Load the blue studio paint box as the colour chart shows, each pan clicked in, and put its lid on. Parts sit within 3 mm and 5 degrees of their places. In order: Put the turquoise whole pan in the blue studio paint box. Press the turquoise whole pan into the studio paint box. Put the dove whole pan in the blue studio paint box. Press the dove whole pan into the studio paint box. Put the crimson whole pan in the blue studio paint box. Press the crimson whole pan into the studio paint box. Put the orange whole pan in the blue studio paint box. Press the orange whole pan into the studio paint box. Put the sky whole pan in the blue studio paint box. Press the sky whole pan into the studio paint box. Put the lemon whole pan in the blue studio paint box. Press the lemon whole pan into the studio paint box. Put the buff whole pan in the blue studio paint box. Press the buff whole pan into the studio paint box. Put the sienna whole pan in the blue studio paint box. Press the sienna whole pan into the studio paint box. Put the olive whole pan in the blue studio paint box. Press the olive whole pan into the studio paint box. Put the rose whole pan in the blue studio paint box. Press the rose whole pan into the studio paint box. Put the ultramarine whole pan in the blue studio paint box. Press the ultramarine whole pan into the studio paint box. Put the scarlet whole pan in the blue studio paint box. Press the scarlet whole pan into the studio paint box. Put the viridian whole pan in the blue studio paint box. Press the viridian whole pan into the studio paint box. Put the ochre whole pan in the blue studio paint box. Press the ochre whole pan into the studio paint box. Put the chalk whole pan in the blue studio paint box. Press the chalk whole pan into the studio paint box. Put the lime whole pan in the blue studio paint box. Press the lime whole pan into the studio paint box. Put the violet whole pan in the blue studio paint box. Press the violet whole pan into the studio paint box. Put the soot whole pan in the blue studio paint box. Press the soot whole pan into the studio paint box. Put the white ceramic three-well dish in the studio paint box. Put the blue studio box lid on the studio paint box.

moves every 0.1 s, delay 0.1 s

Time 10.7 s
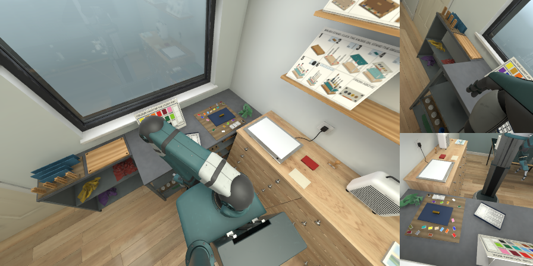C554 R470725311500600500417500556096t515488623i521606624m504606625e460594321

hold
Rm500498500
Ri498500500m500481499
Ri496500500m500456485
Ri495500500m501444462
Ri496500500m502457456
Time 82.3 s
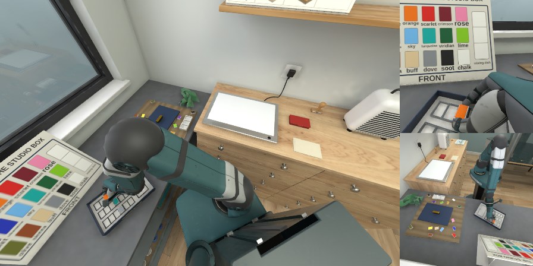C554 R391673282452576456432500573015t515527624i515569625m507545564e471554282

Rt500498500i500502500
hold
R500500500i500502500
hold
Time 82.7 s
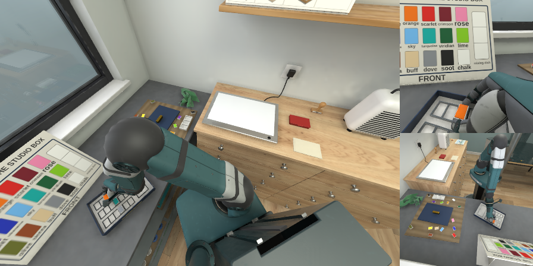C554 R391673282452576456432499573018t515525624i515570625m507545564e471554282

R501495499499500498500
R502487497499500496500
R504483494499498490500
R508488489500497483500t500499500i500499500m500499504
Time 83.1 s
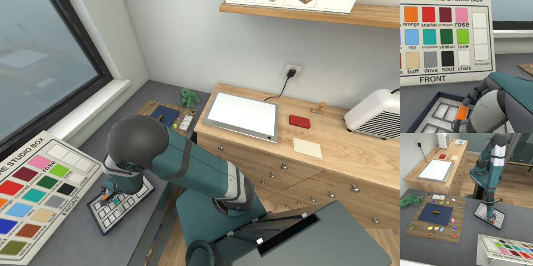C554 R392670281455577455432503573019t515525624i515572625m507545564e474552282

R508495490500497483500t500498500m499499507
R504502494500498490500m499499507
R501506499m499500506
R499508500m500500502
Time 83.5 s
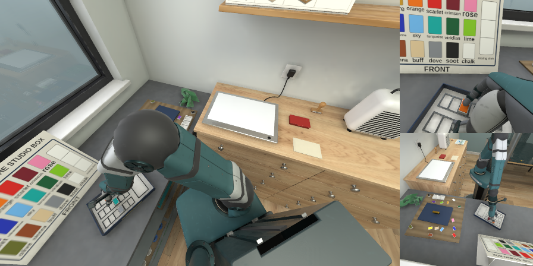C554 R394669278472584454431516570019t515523624i515571625m506543571e479548280

R499508501m500500502
R499511500
R500511500i499504501
R501510498
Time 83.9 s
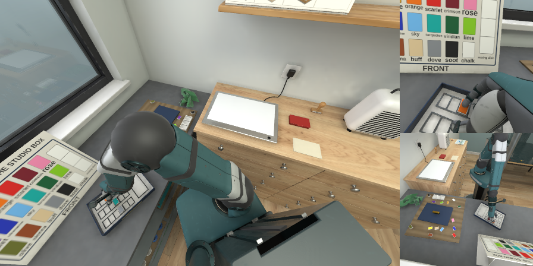C554 R393670279470584454431514571017t515523624i517566624m506543573e477549280

Ri498508502
R501509497i497509502
Ri497511502
R501502499i496512502
R502490502i496513502
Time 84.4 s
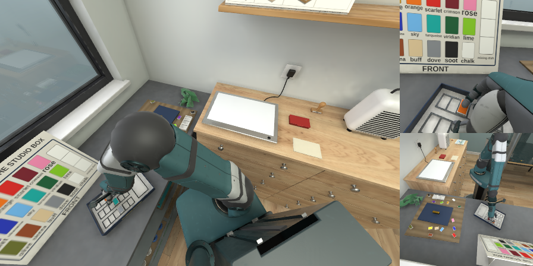C554 R393670279470584454431514571017t515523624i516566624m506543574e477549281

R501482515501502498500t500496500i496518502
R501481534502504498500i499509500
R502487551504506498500i501499499
R502494562505507498500i502493499m500500501
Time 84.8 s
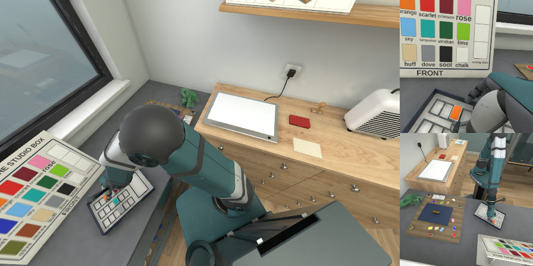C554 R394664288471586457434514573028t515520624i513582626m506543574e483546284

R502498568506507498500
R503499570506507498500
R503500571506507497500
R503500572506506497500
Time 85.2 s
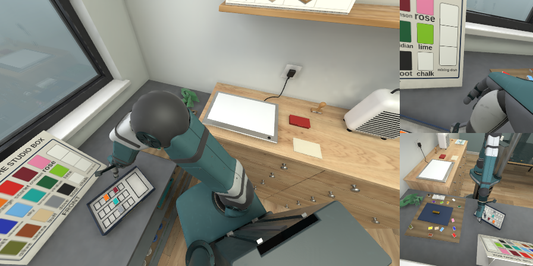C554 R395663315470589466441511580025t515519624i515575625m506543574e483547293

R503500572506506498500
R504500572505506498500
R504499572505505498500
R504499572505505497500
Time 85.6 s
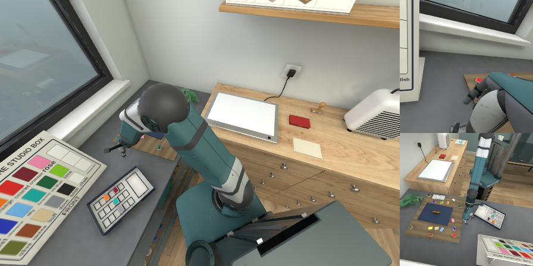C554 R396663339471592474448507585025t515519624i515575625m506543574e482550301

R504500571505504498500
R504500571506504498500
R504501568505503498500
R503501561505502498500
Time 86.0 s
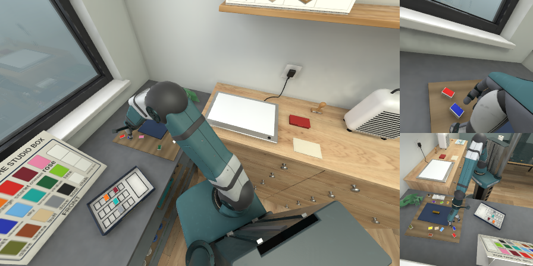C554 R397663367473594482453504588025t515519624i515575625m506543574e481557313

R503504549504502498500
R503508535
R502509521502501500500
hold
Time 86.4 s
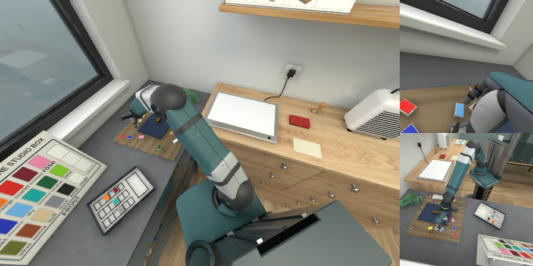C554 R398666389476596487455501590025t515519624i515575625m506543574e479566322

hold
hold
hold
R495502502504490493500i500499500m500500499
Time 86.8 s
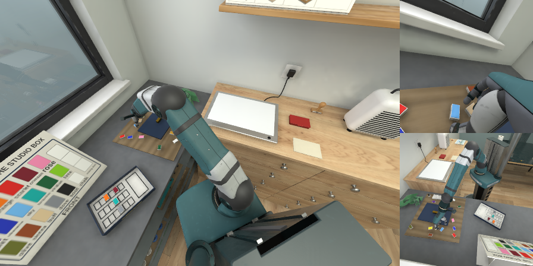C554 R398666390475596488456500590025t515519624i515575625m506543574e479566323

R490505502508480487500
R488508502511475485500
R489509501511476487500t500501500i500499500
R493512501508484491500m500500499
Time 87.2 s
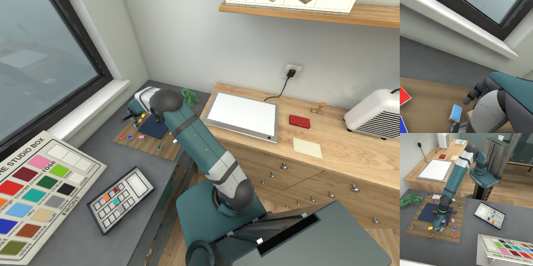C554 R396668391491599493437500578025t515519624i515575625m506543574e477570324

R496514500504492496500m500500501
R499510500i500499500m500501500
Rt500504500i500495500m500500501
R500500500500500500500
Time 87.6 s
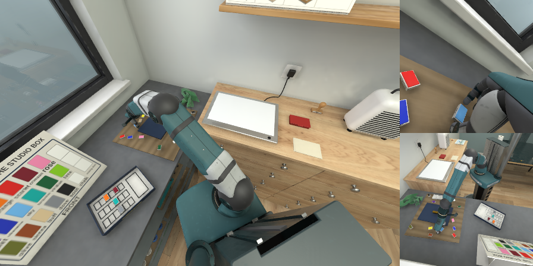C554 R394673391500600500426500567024t515520624i515574625m506544574e474574325

Rt500504500m500500501
Rt500504500i500495500
hold
Rt500503500
